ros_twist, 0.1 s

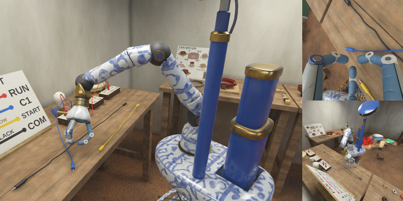R 298 484 66, -38 47 -80, 49 -63 -60, 22, tips 0 -19 133, 16 10 133, -17 10 133. Base. Camera -370 763 542, 64 -66 -39, -71 -70 3

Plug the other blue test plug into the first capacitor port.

twist: {linear: {x: -0.014, y: 0.038, z: -0.051}, angular: {x: 0.00, y: 0.01, z: 0.44}}
gripper: {position: 0.022}
thumb: {thumb_x: 0.000, thumb_y: 0.000, thumb_z: 0.000}
index: {index_x: 0.000, index_y: 0.000, index_z: 0.000}
middle: {middle_x: 0.000, middle_y: 0.000, middle_z: 0.000}
cmd_vel: {linear: {x: 0.000, y: 0.000}, angular: {z: 0.00}}
